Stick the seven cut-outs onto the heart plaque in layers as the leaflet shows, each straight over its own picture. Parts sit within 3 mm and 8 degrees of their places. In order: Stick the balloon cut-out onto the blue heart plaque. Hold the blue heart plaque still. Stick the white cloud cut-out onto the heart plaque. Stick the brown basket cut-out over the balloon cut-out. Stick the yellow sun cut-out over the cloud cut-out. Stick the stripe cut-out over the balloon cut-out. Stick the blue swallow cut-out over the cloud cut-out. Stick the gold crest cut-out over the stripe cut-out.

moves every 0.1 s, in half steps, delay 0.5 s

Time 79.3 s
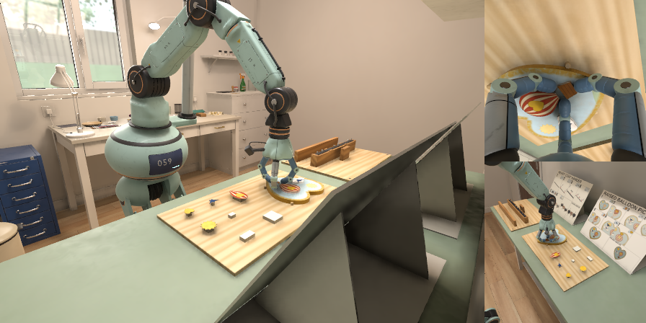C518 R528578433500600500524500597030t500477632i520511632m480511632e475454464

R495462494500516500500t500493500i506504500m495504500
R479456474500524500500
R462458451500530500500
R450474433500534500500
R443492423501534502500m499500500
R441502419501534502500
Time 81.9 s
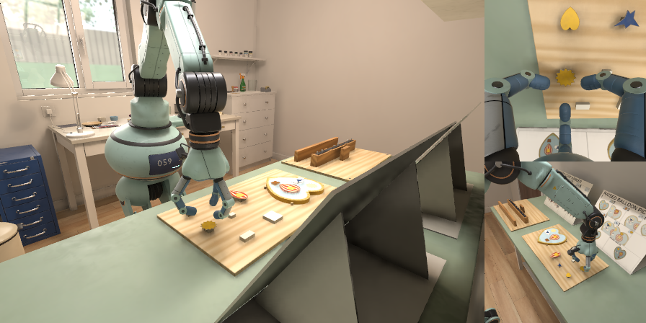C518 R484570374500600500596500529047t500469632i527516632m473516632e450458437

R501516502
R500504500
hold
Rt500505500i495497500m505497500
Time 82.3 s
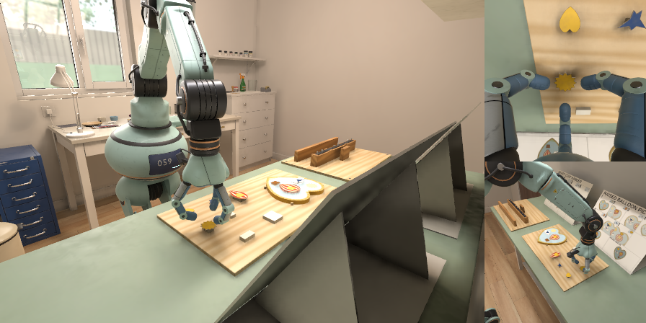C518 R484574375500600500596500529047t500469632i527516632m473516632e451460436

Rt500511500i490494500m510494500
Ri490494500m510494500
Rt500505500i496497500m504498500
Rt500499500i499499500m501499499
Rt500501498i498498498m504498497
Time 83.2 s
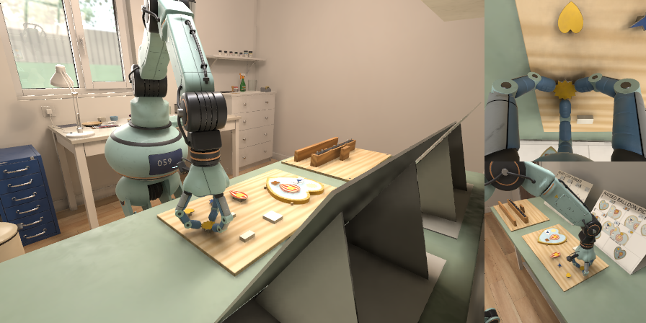C518 R484578375501600500596500529032t500476633i520512633m478512633e452462435

hold
R500498500
hold
R500496500
R500492500
R499486498
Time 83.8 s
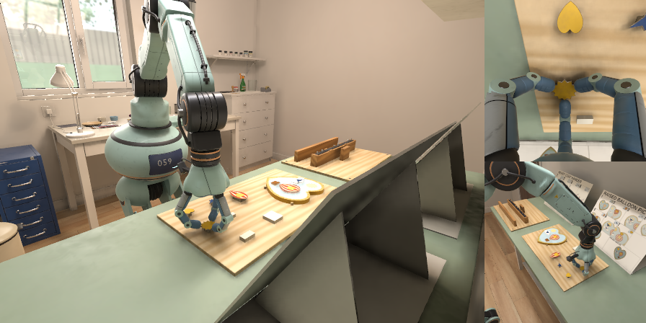C518 R484578375501600500596499529032t500475632i520511632m479512633e452462435

R499484498
R500488500
hold
hold
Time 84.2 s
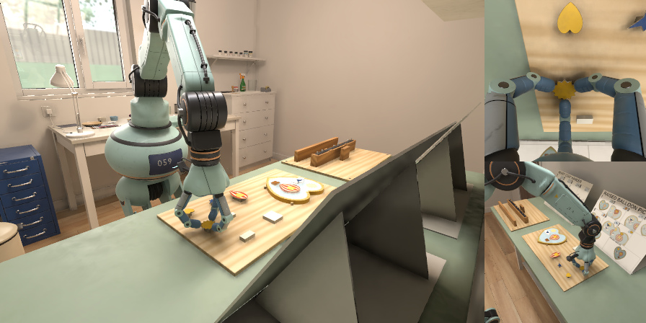C518 R484578375500600500596500529032t500475632i520511632m479512633e452462435

hold
R507478506
R520458515
R544462535
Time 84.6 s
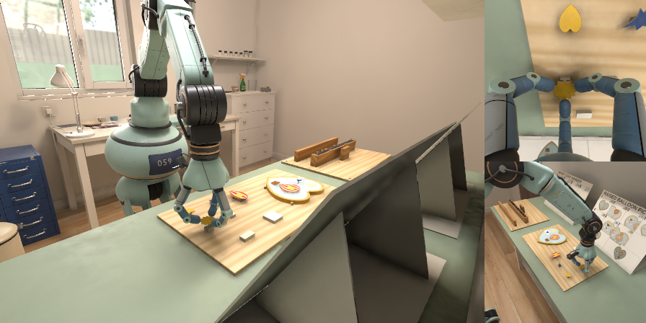C518 R484575375501600500596500529032t500475632i520511632m479512633e451460436

R567478555
R579490563501500502500
R582498564
R583500566
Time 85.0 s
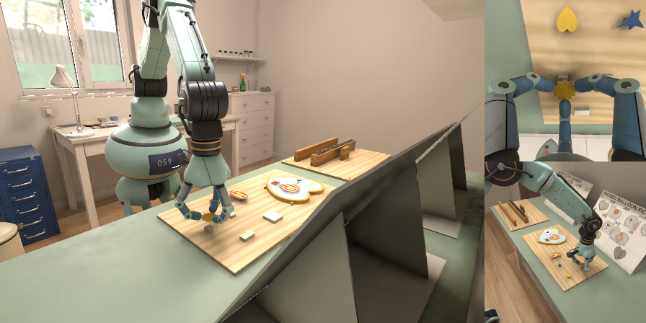C518 R485572376500600500596500529032t500475632i520511632m479512633e451459437

R580500565
R580500565
R580502565
R580502565
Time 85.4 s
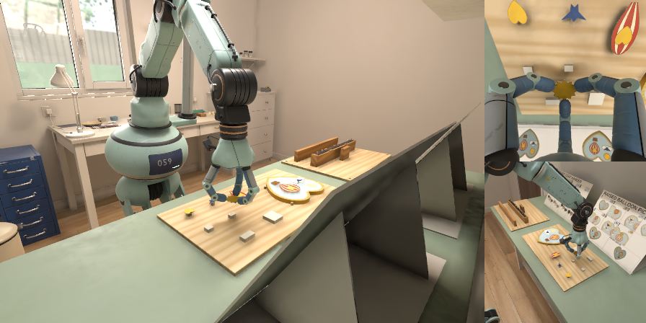C518 R500568387500600500596500529032t500475632i520511632m479512633e457455444

R580502565
R582500564
R580500565
R579502563
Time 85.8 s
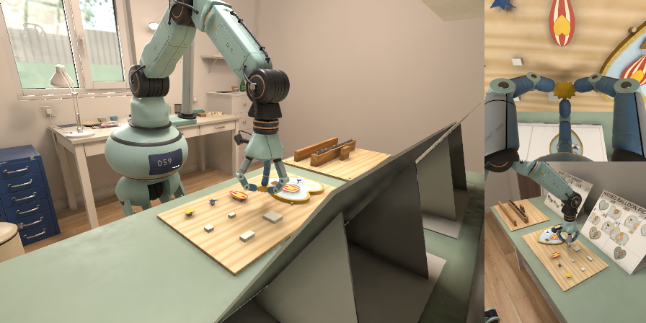C518 R518567402500600500596500529032t500475632i520511632m479512633e465455451

R575504558
R563510551
R552518542
R537526529
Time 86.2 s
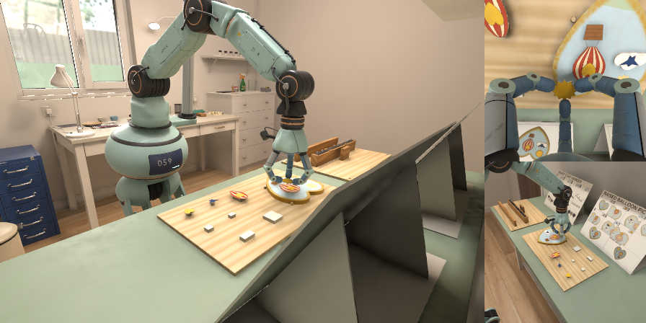C518 R535568416500600500596500529032t500475632i520511632m479512633e474458458

R524528518
R510518507
Rt500501500m502497499
hold
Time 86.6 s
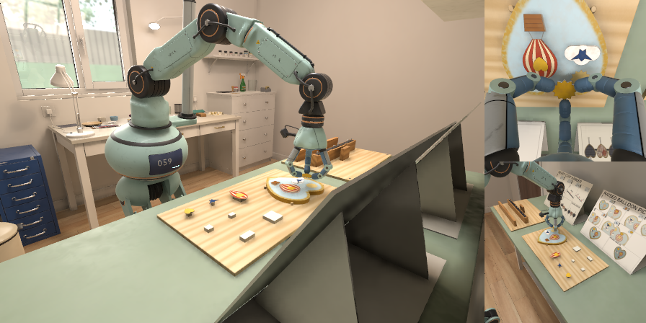C518 R550569429500600500596500529032t500475632i520511632m479512633e482464464

hold
R500508500
R501516502
R501516502
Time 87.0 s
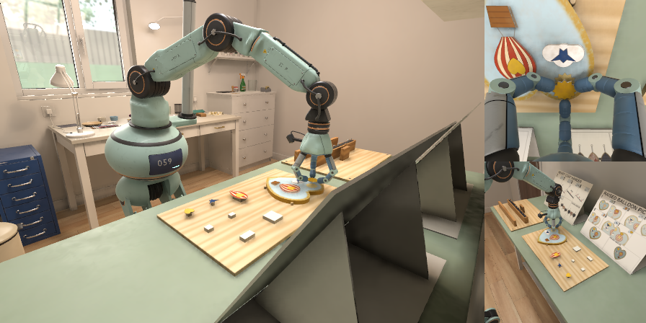C518 R555574432500600500596500529032t500475632i520511632m479512633e486470465

R500514500
R500512500
R500510500
hold
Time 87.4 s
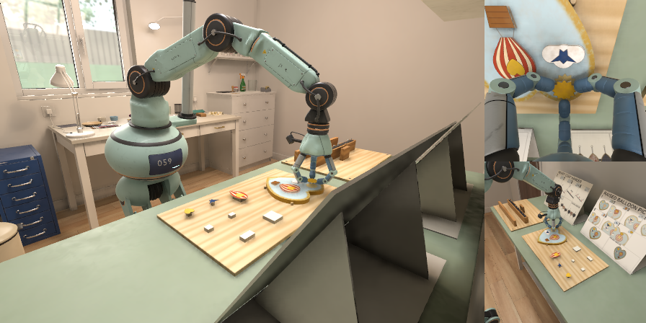C518 R555575432500600500596500529031t500475633i519511632m479511633e486470465

hold
Rt500501500i499499500m501499500
Rt500500501i500500501m501500500
Rt500498500i502501500m498501500
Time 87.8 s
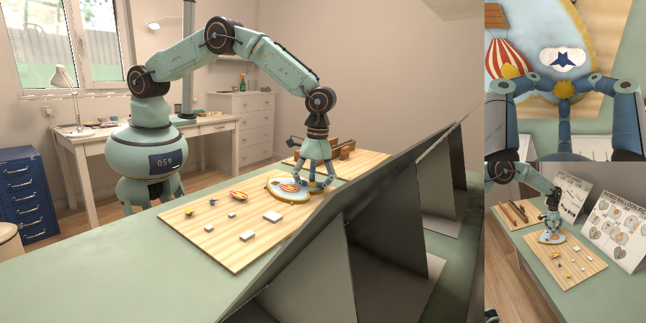C518 R555577432500600500596500529031t500475633i519511632m479511633e487472465

Rt500495500i504502500m496502500
Rt500493501i507504500m494504500
Rt500494500i506504500m494505500
Rt500498500
hold
Rt500501500m500501500
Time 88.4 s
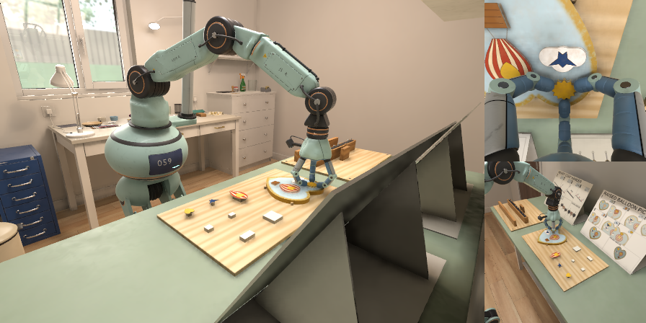C518 R555578432500600500596500529032t500475632i520511632m479511633e487472465

Rt500500501i499500500
Rt500501500i497498499m503499499
hold
hold
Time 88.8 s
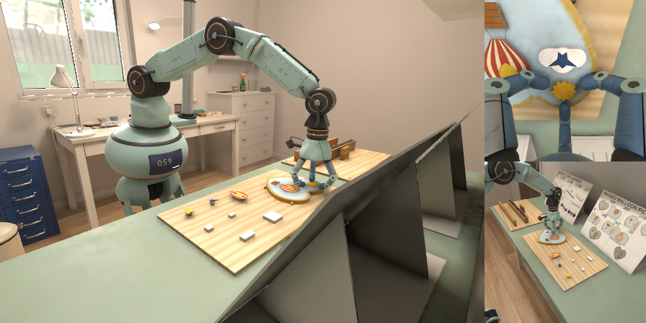C518 R555578433500600500596500529046t500468632i526515632m473515632e487472465

R497478499i499500500m501499500
R490456498i501501501m499500501
R463452486t500499500i503502501m498501501
R431460474m498501501
R409476464
R402494463
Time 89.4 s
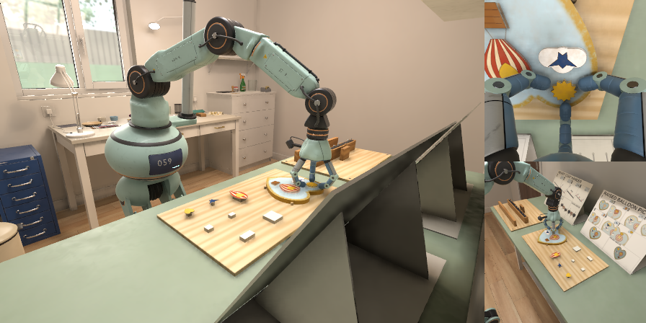C518 R555578433500600500596500529042t500469633i524514631m475515631e487472465

R399502462
R398502465
R400502464
R405504466
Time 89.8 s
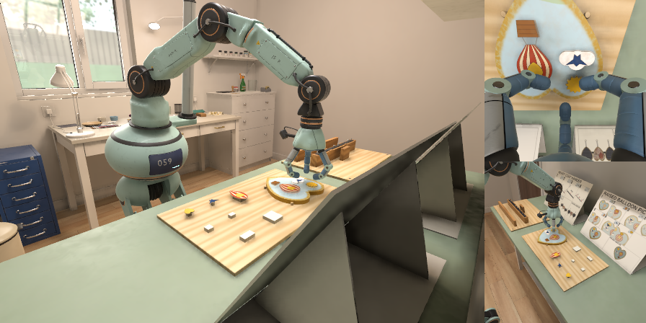C518 R547569430501600500596499529045t500469632i526515632m474515632e481462464

R419504471
R429502475
R444500479
R458502484
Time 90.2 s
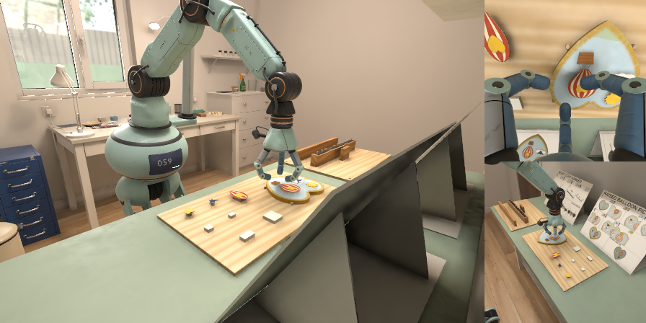C518 R525569421501600500596499529046t500469632i527515632m473515632e470451460

R479500492
R495500498
hold
hold
